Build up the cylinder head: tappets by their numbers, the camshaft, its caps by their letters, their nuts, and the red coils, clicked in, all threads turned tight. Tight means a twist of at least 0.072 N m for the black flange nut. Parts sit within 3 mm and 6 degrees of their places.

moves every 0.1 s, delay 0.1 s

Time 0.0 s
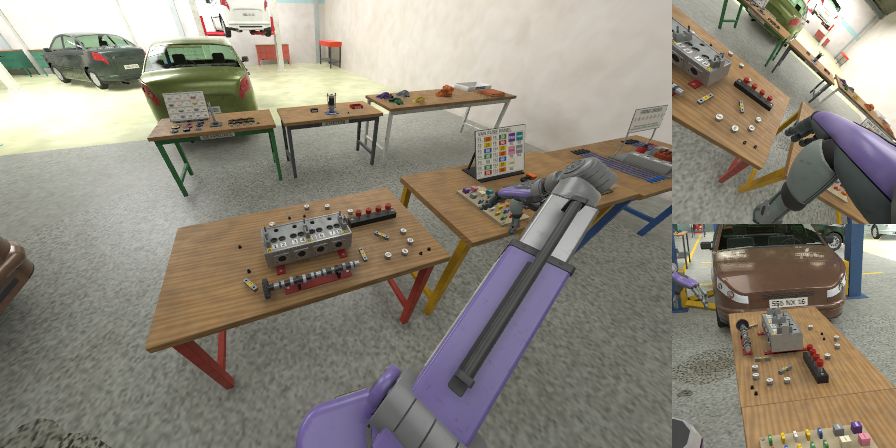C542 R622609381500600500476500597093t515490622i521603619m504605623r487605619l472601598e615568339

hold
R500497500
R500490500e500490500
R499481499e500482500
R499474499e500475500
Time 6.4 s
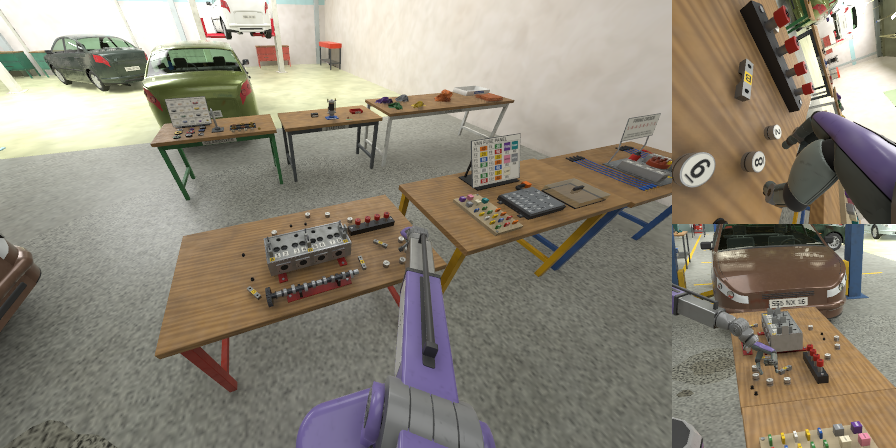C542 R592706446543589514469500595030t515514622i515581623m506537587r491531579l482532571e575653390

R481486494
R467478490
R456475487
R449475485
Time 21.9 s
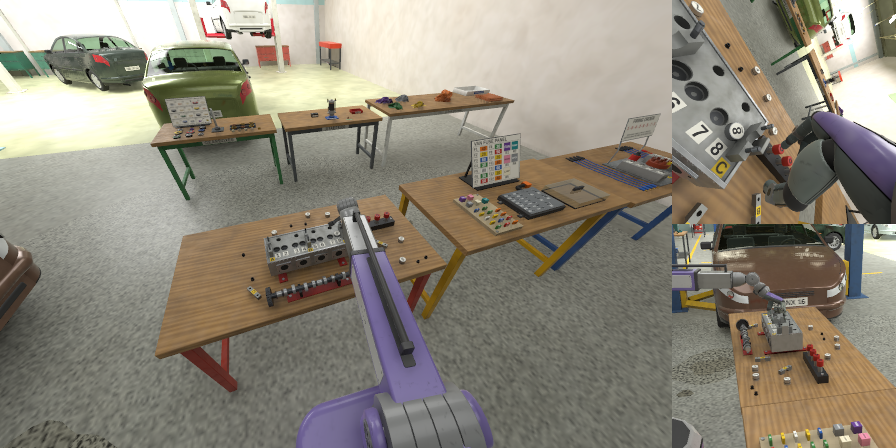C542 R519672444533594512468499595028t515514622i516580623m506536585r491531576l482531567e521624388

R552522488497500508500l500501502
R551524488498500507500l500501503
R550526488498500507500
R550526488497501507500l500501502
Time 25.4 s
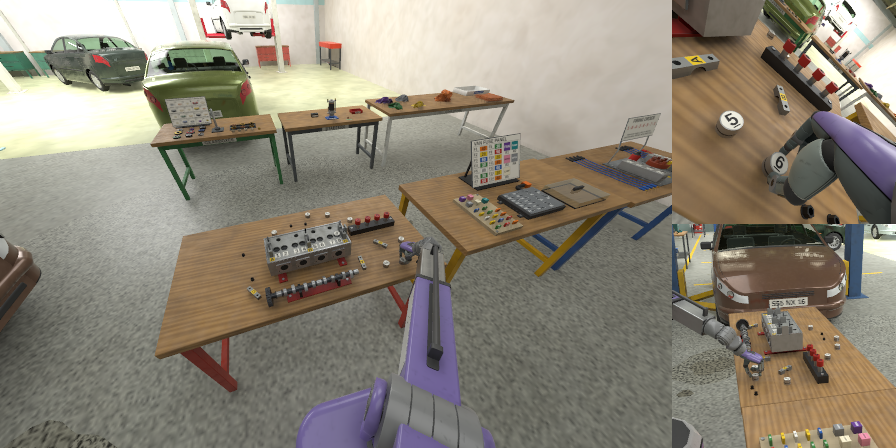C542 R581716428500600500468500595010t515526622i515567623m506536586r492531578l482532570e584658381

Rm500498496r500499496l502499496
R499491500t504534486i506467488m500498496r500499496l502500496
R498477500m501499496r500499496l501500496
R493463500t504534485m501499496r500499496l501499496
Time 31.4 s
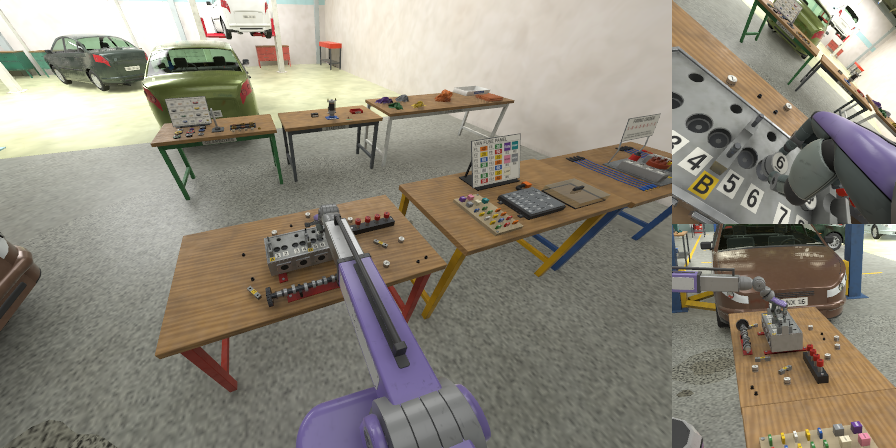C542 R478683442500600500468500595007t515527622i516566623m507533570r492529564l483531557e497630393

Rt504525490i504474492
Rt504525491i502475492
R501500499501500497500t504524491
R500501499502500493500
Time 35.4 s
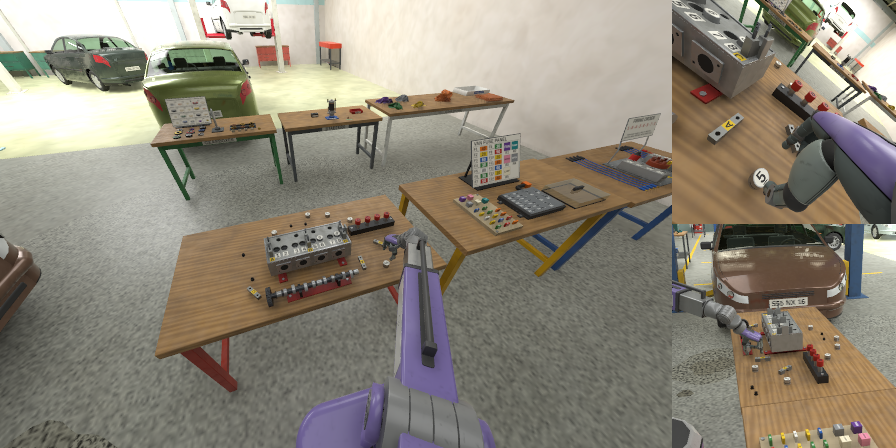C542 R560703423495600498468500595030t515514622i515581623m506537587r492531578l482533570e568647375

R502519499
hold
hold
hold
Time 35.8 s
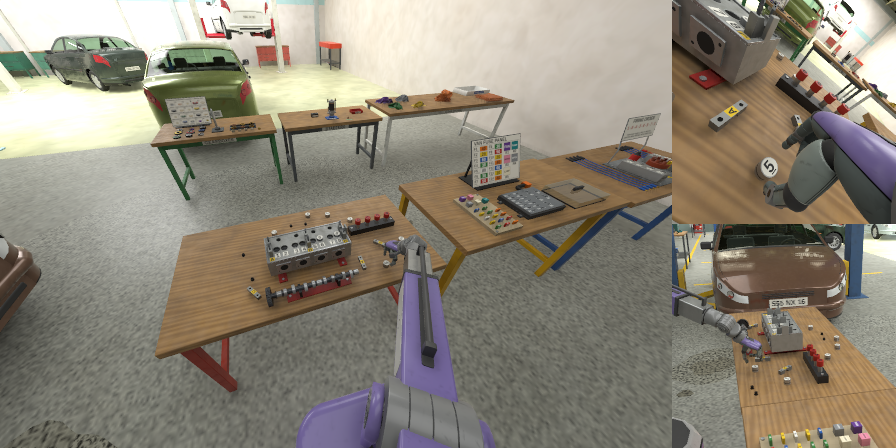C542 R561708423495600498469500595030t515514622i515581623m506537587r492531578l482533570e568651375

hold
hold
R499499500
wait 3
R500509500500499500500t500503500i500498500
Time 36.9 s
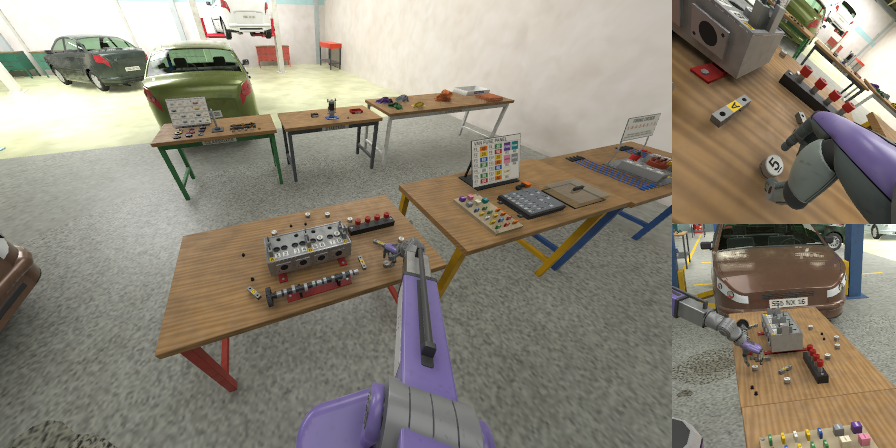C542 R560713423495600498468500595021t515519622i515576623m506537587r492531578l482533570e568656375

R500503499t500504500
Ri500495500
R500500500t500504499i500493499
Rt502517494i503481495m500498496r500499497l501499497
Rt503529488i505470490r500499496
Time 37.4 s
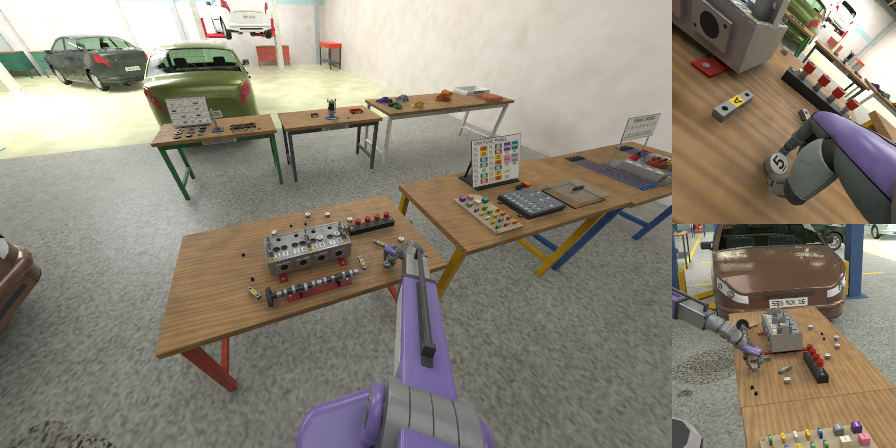C542 R560716423495600498468500595012t515524622i515566623m506537587r492531578l482533570e568658376

Rt504532486i506468488m500498496r500499496l502499496
Ri505468488m500498496r500499496l502500496
Rm500498496r500499496l502500496
R499491499m500499496r500499496l501499496
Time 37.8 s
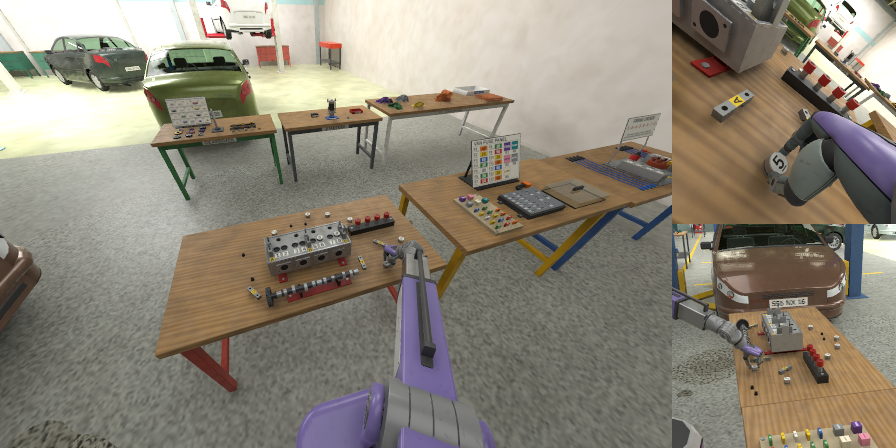C542 R560716423495600498468500595008t515526621i515565623m506534581r492530574l483532565e568658376

R498477499m500499496r500499496l501499496
R494462500m500499496r500499496l500499496
R489451502t503529488m500499496r500499496
R480449504m500499496r500499496l500500497
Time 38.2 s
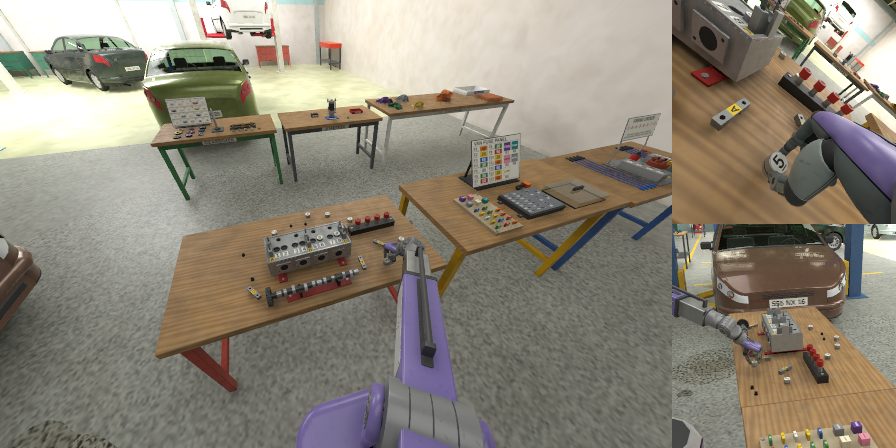C542 R559706423495600498468500595007t515527621i516566623m507533577r492529569l483530560e566647375

R471452505m500499496r500500496
R463457506
R457462507m500500497r500500497
R453469508
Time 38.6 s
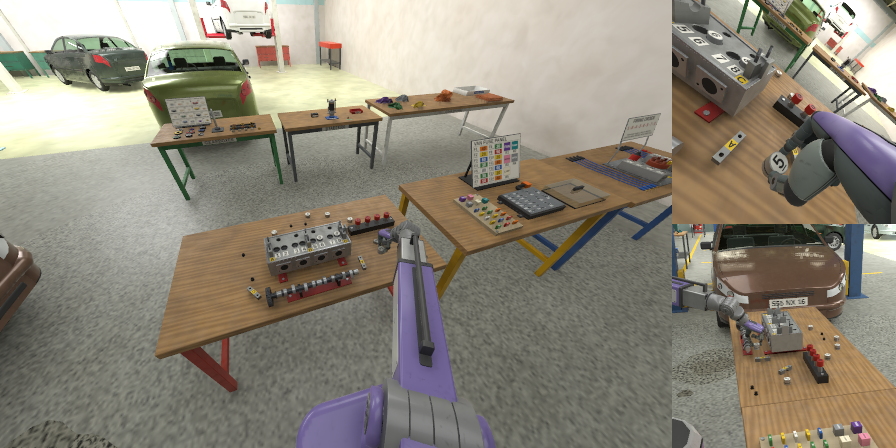C542 R549689425495600498468500595007t515527621i516566623m507532573r492528566l483530557e558635376

R450475509
R448479510
R446483510
R445485509
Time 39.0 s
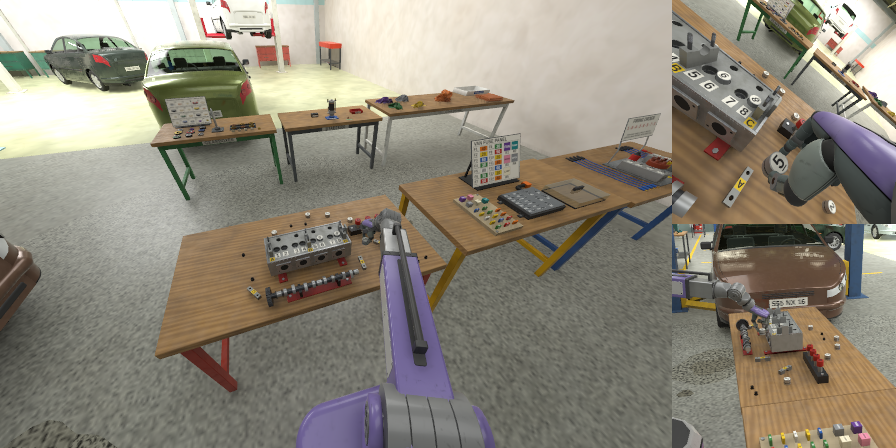C542 R526678429496600498468500595007t515527621i516566623m507532571r492528565l483530557e537625380

R445487509
R445487510
R446489510
R445490509
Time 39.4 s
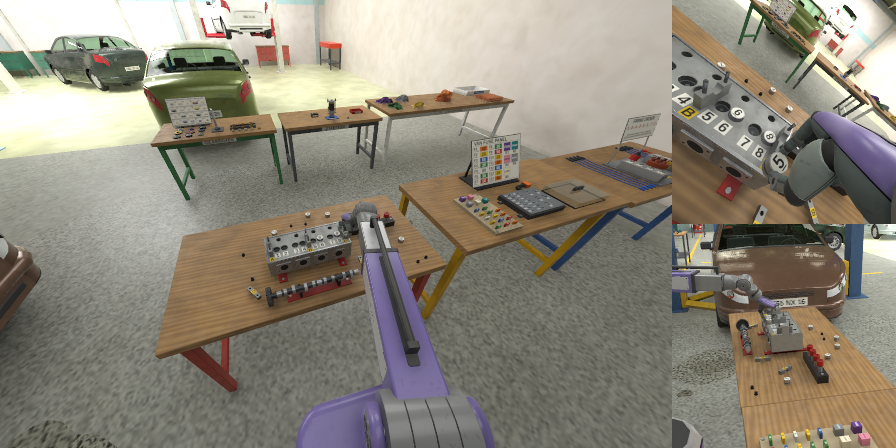C542 R507673433496600498468500595007t515527621i516566623m507532571r492528565l483530557e524622383

R445492509
R445496510
R445501510
R454508508
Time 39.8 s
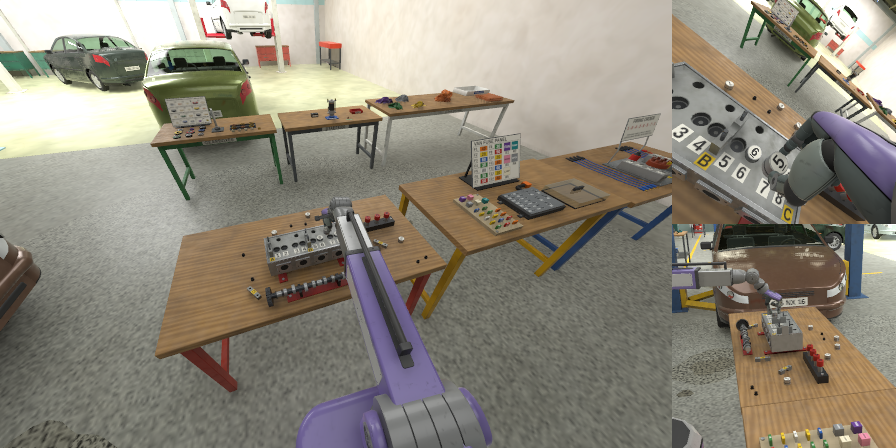C542 R482671438496600498468500595007t515527621i516566623m507532571r492528565l483530557e500620389

R467515505
R484515502
R495509500
hold
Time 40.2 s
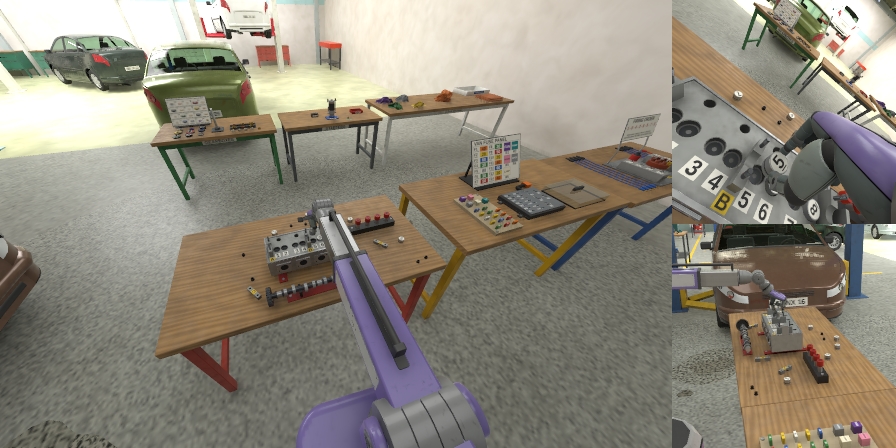C542 R470676440496600498468500595007t515527621i516566623m507532571r492528565l483530557e493624391

R501498499
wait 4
R502498499
hold
hold
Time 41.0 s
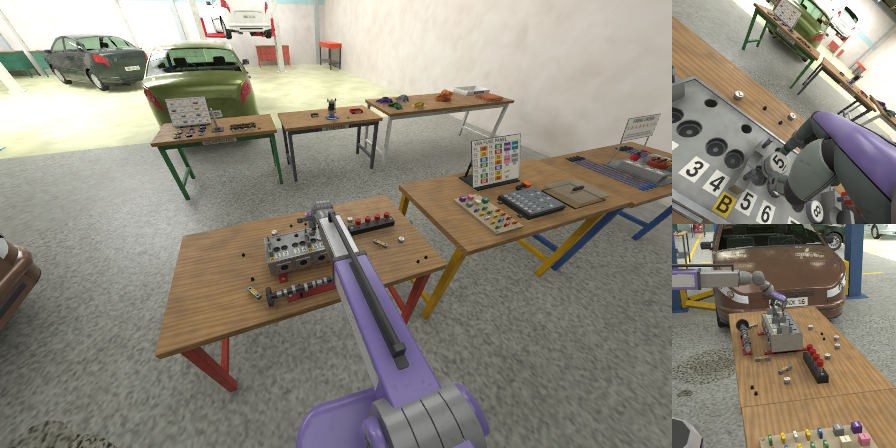C542 R470676440495600498468500595007t515527621i516566623m507532571r492528565l483530557e493625391

hold
R502502499
R502505499
R502514499
R501521499
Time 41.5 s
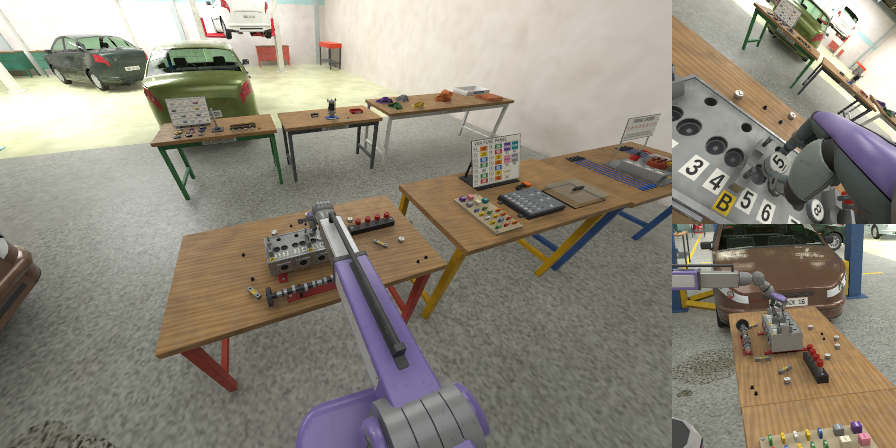C542 R470677440495600498468500595007t515527621i516566623m507532571r492528565l483530557e493626391

R501524499
R500521499
R501518499
R501514499
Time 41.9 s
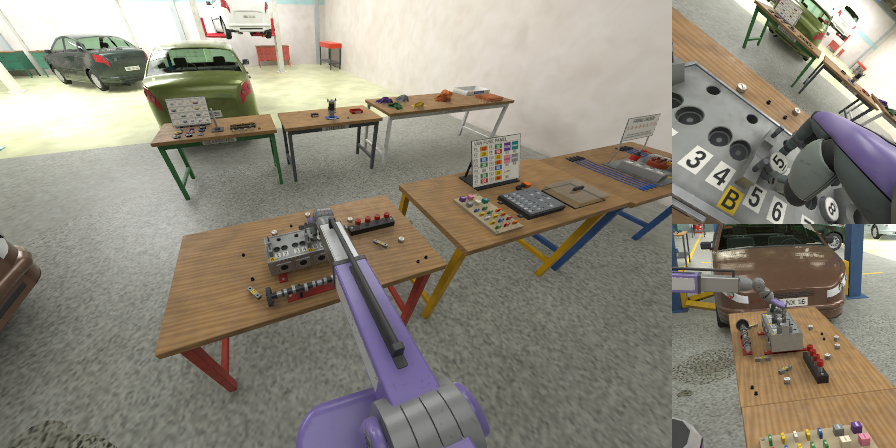C542 R470687440495600498468500595007t515527621i516566623m507532571r492528565l483530557e493635391

R501508499
hold
hold
hold
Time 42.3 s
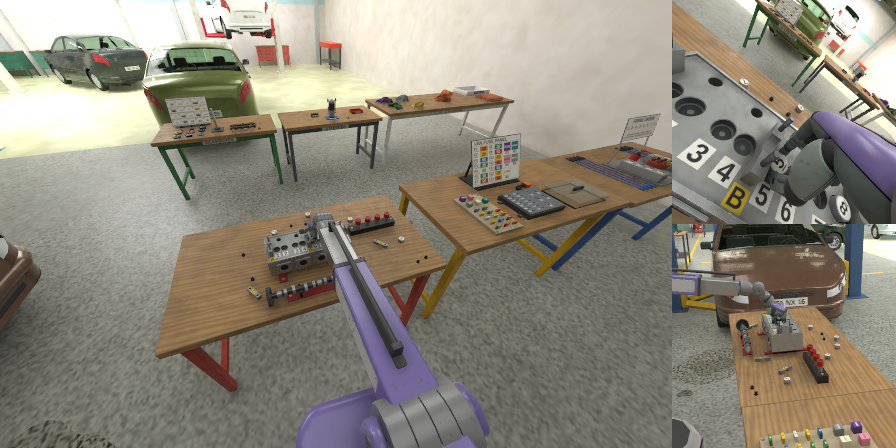C542 R470691440495600498468500595007t515527621i516566623m507532571r492528565l483530557e493637391

R501499499500502500500t502515495i503482496
Rt501500500i499500500r500500501
R501498499t500499500i500501500r500500501
R501495499500498500500r500500499
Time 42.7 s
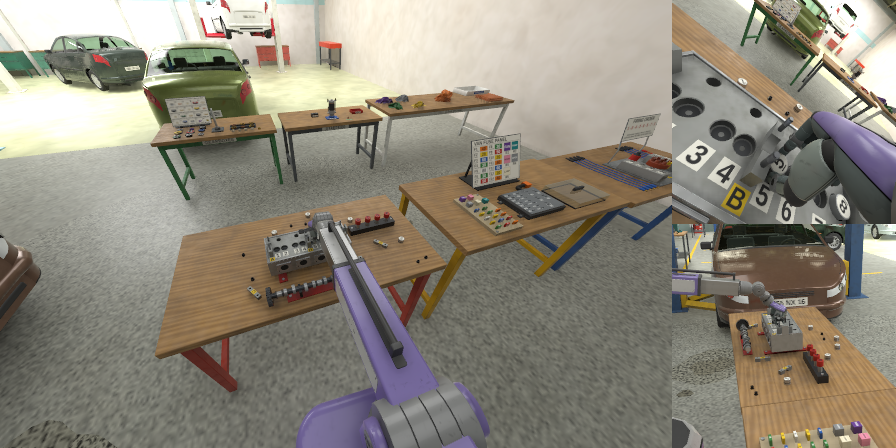C542 R470691440495600499470500595010t515525622i515567623m507532571r492528566l483530557e492637391

R501483499t500500499i500501500r500500499
R502469500
R510460501t500496500i500505500m500500501r500500501
R520459503500501500500t500492500i500509500m500500506r499501505l500499504
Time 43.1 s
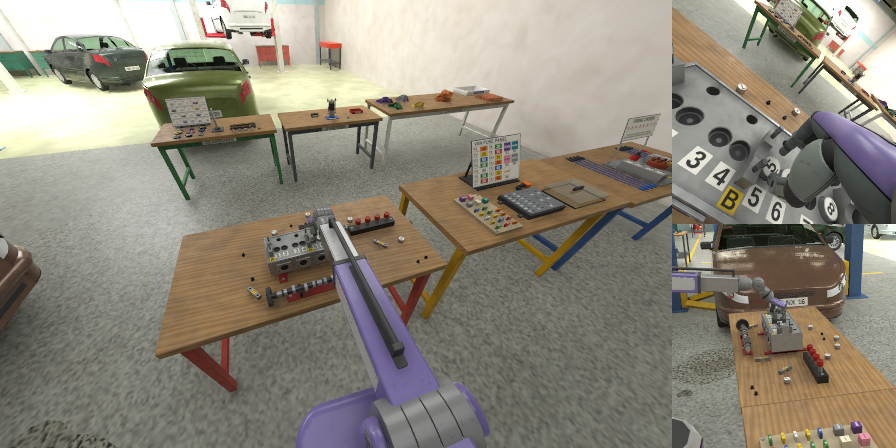C542 R471683440495600499468500595010t515525621i515568623m507532571r492528566l483530557e493632391

R535467507500502499500t500490501i500512500m500502510r499501506l499501508
R545477509500503499500m500501508r499503509l499501507
R544489509500503499500m500501504r500502506
R535496506m500501503r500502505l500501506
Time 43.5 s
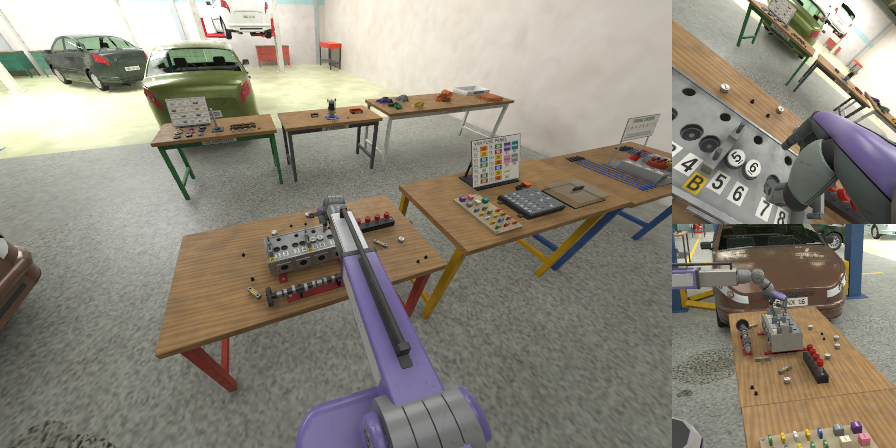C542 R486671443496600499471500596027t515515622i515580623m507533580r492530575l482531564e505620393

R520500503501501499500m499503506r500501503l500501506
hold
Rm500501503
Rm500501502
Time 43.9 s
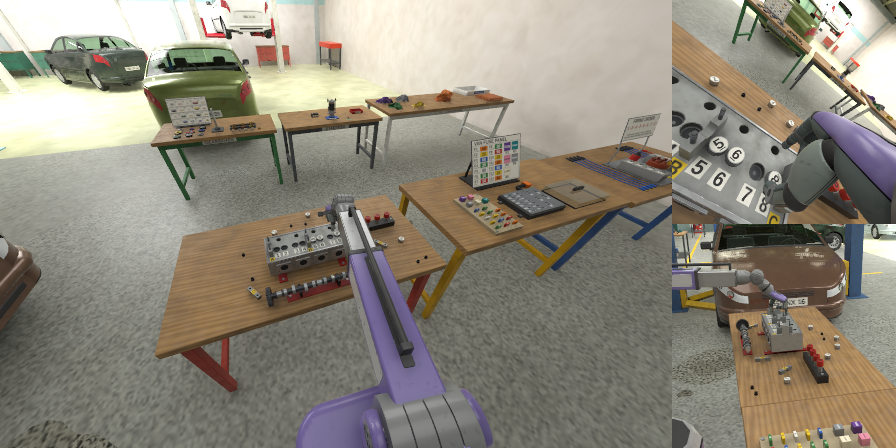C542 R491671444497600499472500596029t515514622i516581623m506536585r492531578l482532570e509621394

hold
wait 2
B505496501
B514489503
B526481506
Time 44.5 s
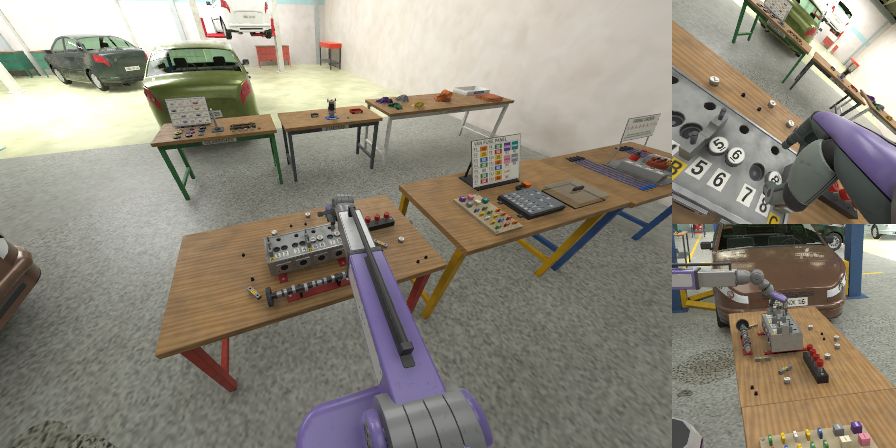C542 R491671444497600500472500596029t515514622i516581623m506536587r492531578l482532570e509621394

R502501502499500500500 B535475508
R501501502 B543469509
B548464510
B552462511
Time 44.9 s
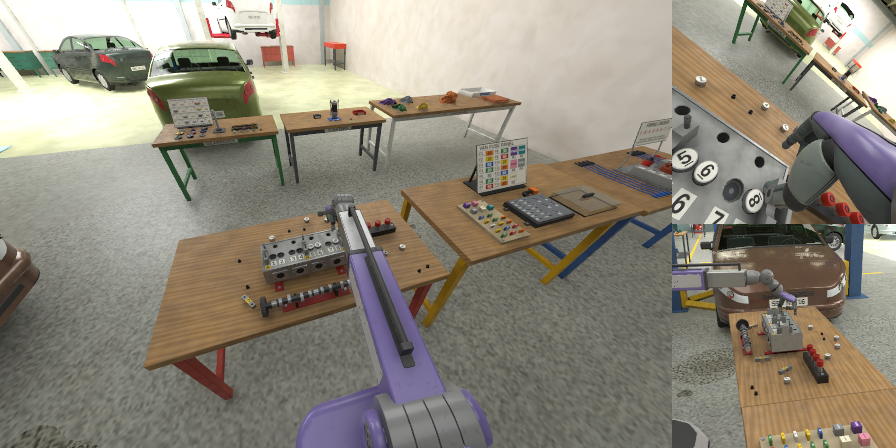C542 R492671444497600499472500596029t515514622i516581623m506536587r492531578l482532570e510620398

B553461511
B553462511
B550463511
B545467509
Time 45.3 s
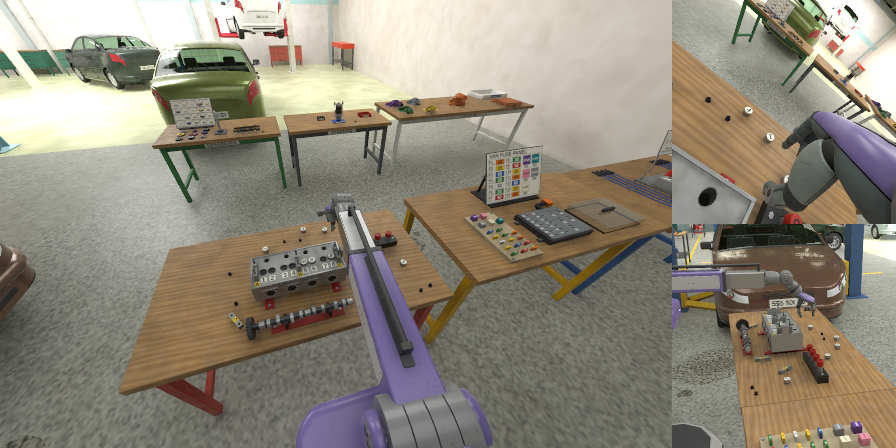C542 R491671444497600499472500596029t515514622i516581623m506536587r492531578l482532570e509620397

B537473507
B528480506
B518487504
B508494502
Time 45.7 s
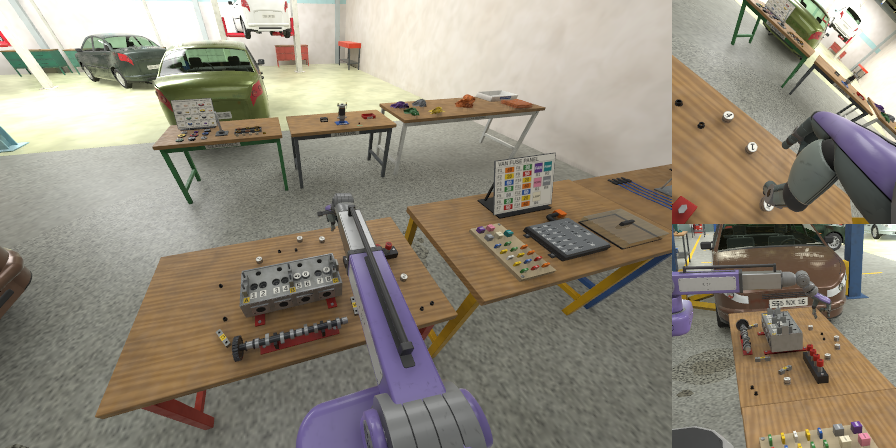C542 R491671444497600499472501596029t515514622i516581623m506536587r492531578l482532570e509620394

hold
hold
hold
hold
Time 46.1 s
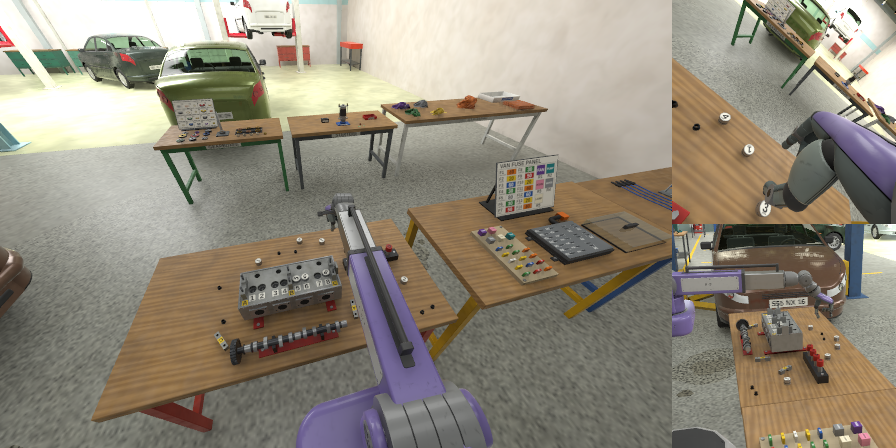C542 R491671444497600499472500596029t515514622i516581623m506536587r492531578l482532570e509620394

hold
hold
R505499500
R511501500
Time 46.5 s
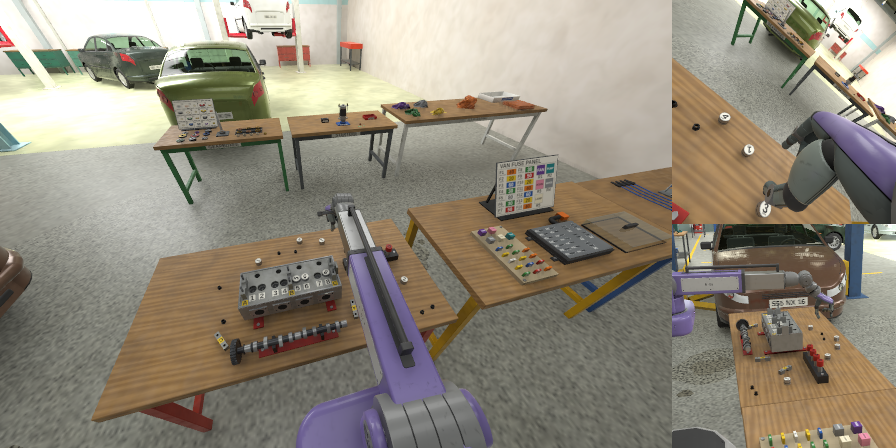C542 R491671444497600499472500596029t515514622i516581623m506536587r492531578l482532570e509620394

R518516501500501499500
R522533502
R526545502501502499500
R527550502
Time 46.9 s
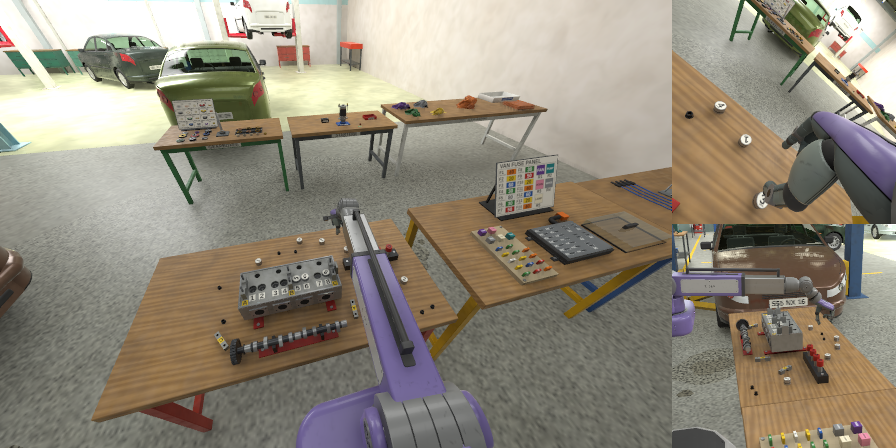C542 R498680445498600499473501596029t515514622i516581623m506536587r492531578l482532570e513626395

R528552502501502499500
R527551503
R523543502
R517533501501501499500
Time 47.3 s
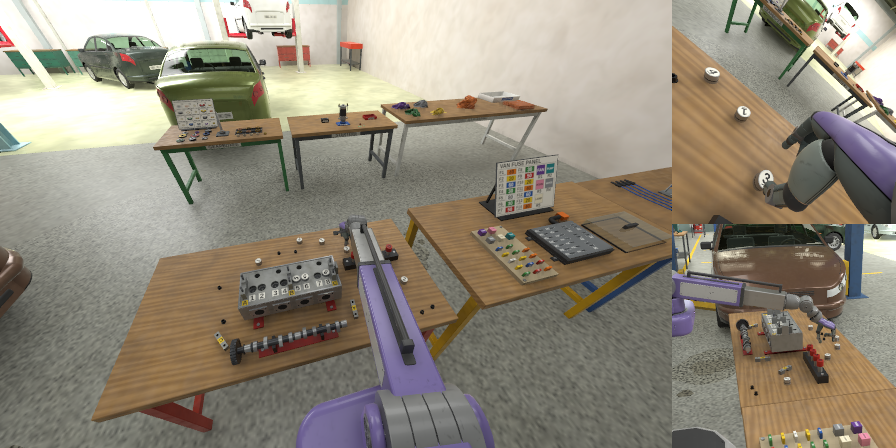C542 R509701446499600500475500597029t515514622i516581623m506536587r492531578l482532570e521643395

R509518500
R504507499
hold
hold
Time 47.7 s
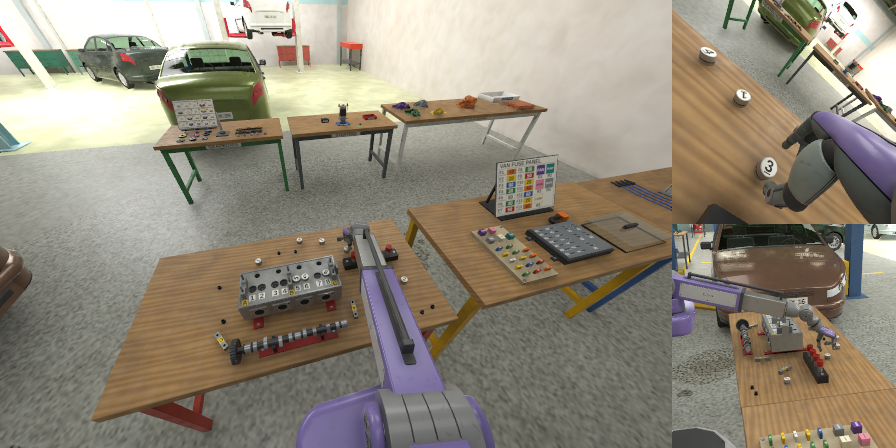C542 R512708446500600500476500597029t515514622i516581623m506536587r492531578l482532570e524652396

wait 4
R499499500
hold
R500499499
hold
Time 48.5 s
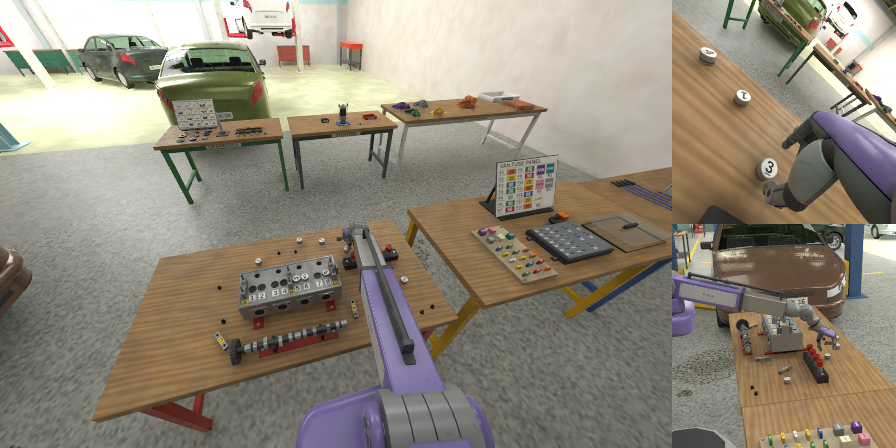C542 R512708447500600500476500597029t515514622i516581623m506536587r492531578l482532570e524652396

hold
R501508500t500503500i500497500
R502517500499500500500t500507500i500494500
R502520500t500510500i500491500
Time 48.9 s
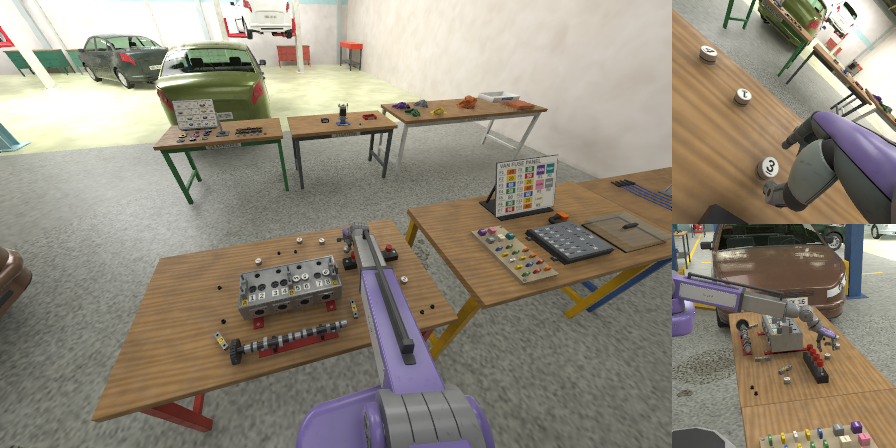C542 R512710447500600500476500597028t515515622i516580623m506536587r492531578l482532570e524652396

R501516499t500509500i500489500
R500509499i500489500
Rt500504500i500494500
Ri499500500
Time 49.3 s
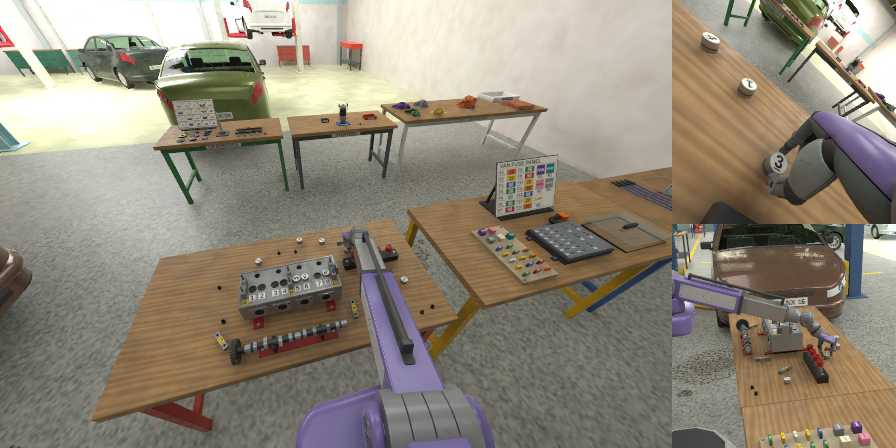C542 R512716447500600499476500597012t515524622i516568623m506536587r492531578l482532570e524658396

Rt500505498i500493499
Rt502518494i503480495m500499496r500499496l501500498
Rt503528488i506468489m500498496l501499496
Rt503531487i506467488m500498496r500499496l502499496
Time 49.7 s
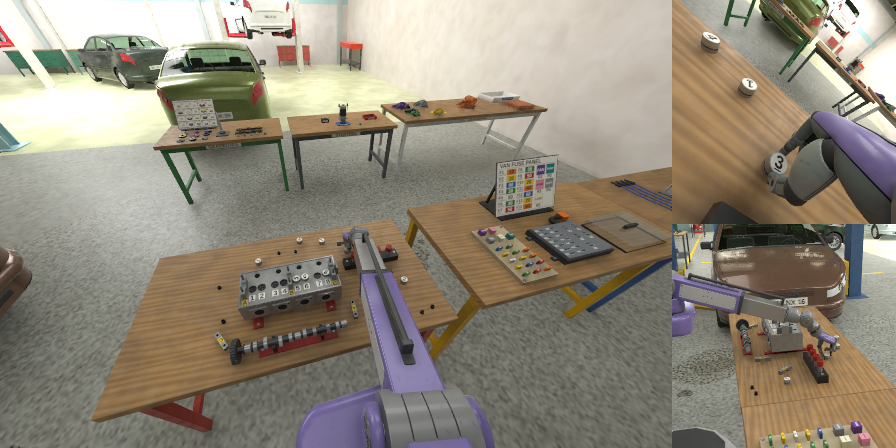C542 R512716447500600499476501597010t515526622i515565623m506535584r492531576l482531568e524658396

Rt503532487m501498496r500499496l502500496
Ri506468488m501498496r500499496l502500496
R500491498m500499496r500499496l501499496
R498475497m500499496r500499496l500499496
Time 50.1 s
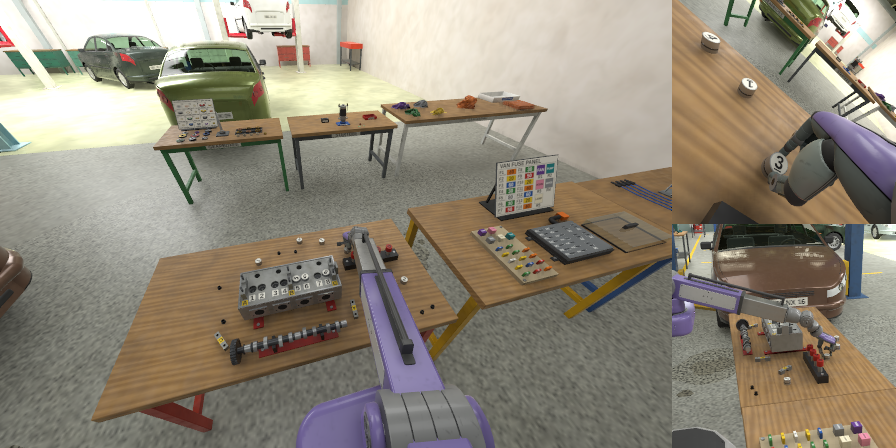C542 R512715446500600499476501597008t515526622i515565623m507533579r492530572l484531563e524657396

R491461491m500499496r500499496l500499497
R482453483t504531486m500499496r500499496l500500497
R473454475m500499496r500499496
R467458470m500499496r500500496
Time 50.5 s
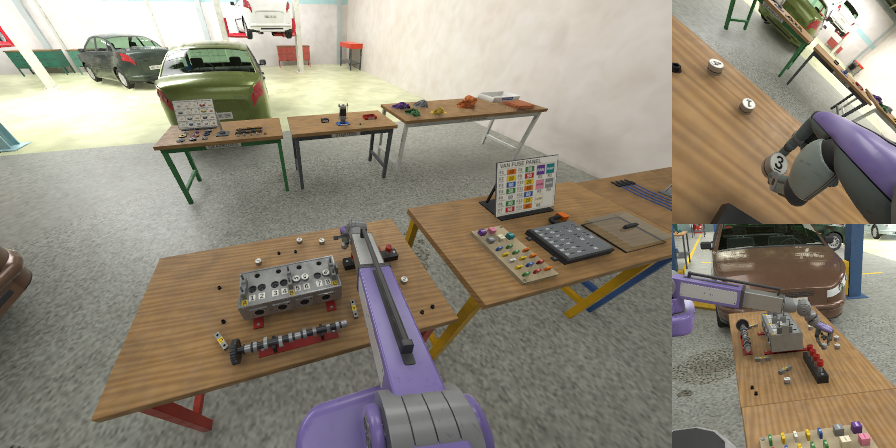C542 R507701442500600500476500597007t515526622i515565623m507532575r492528568l483530559e521647393

R464464467m500500496r500500496l500501499
R462468465
R461472463
R460474462
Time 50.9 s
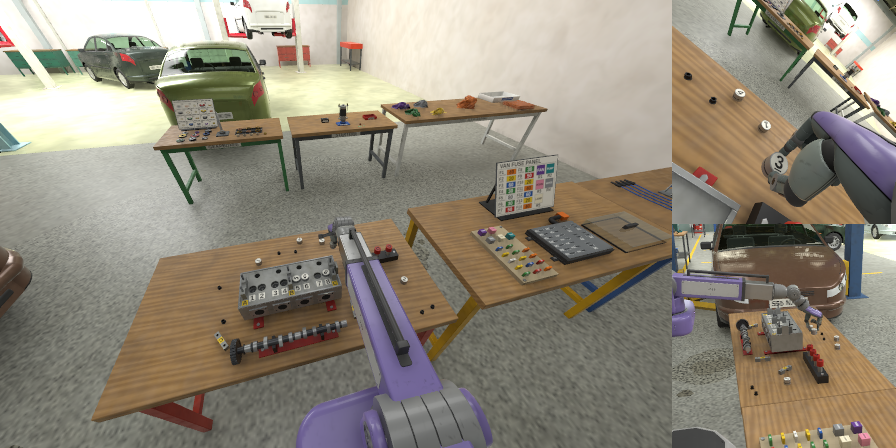C542 R490685427500600500476500597007t515526621i515565623m507532571r492528565l483531557e506632377

R459475462t504530487m500500499r500501498l501500500
R459476462
R459477462
R459478462
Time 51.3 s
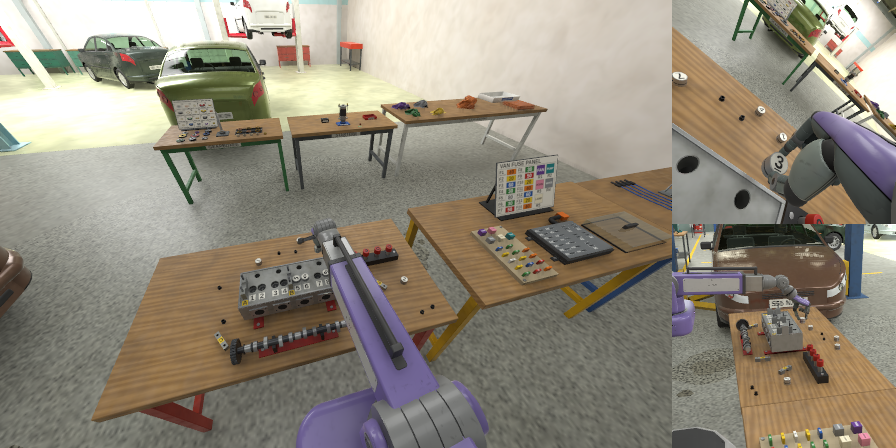C542 R476677414500600500476500597007t515526621i515565623m507532571r492529564l483531556e496626366

R459478462
R458477462
R458477462
R458478461
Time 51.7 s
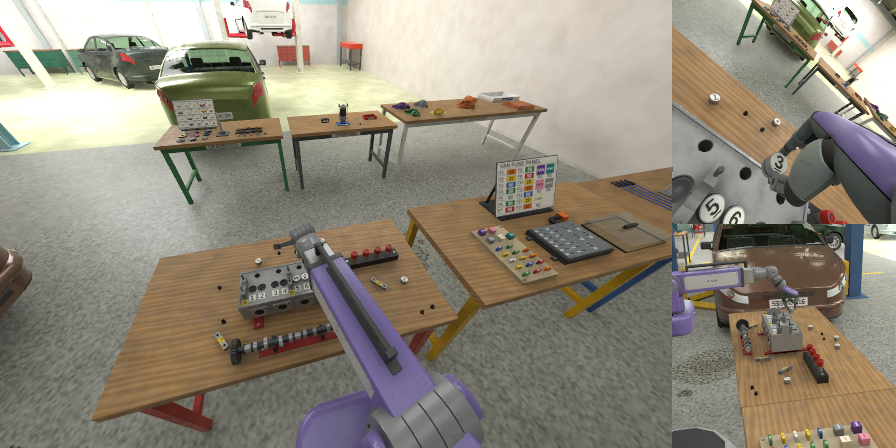C542 R456667397501600500476500597007t515526621i515565623m507532571r492529564l483531556e480617349

R459486462
R461498463
R466515469
R475533477
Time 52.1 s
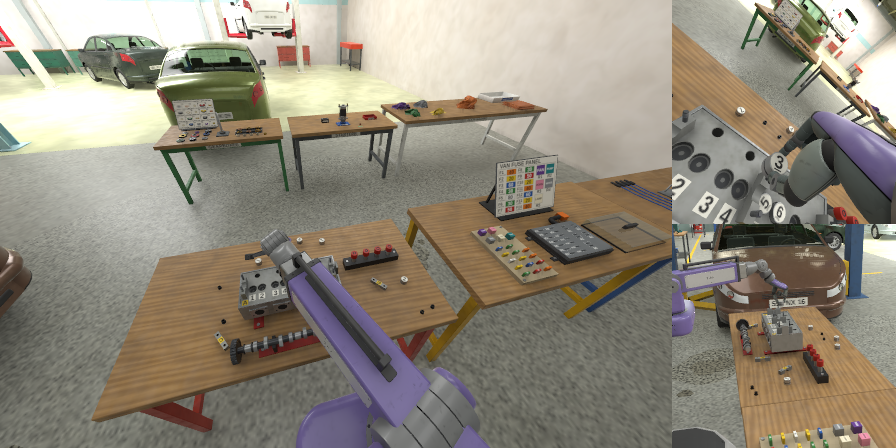C542 R442665384501600500476500597007t515526621i515565623m507532571r492529564l483531556e470615340

R485543485
R494541492
R498528497
R500512499
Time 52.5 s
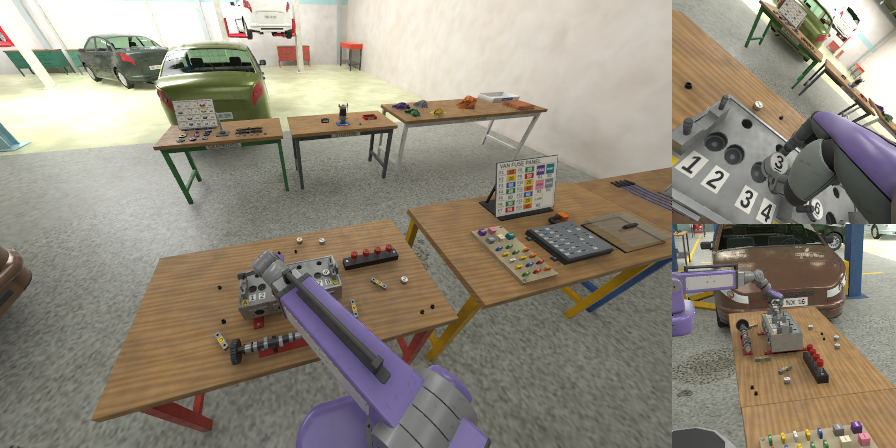C542 R436681379500600500476500597007t515526621i515565623m507532571r492529564l483531556e464627334

R501503500
hold
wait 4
R502498500
hold
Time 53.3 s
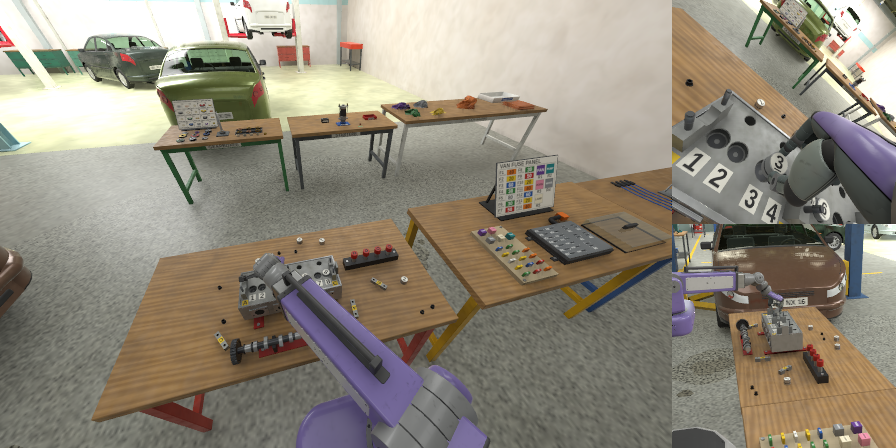C542 R436683379500600500476500597007t515526621i515565623m507532571r492529564l483531556e464629335

hold
hold
R500502499
R500506499
R500511499
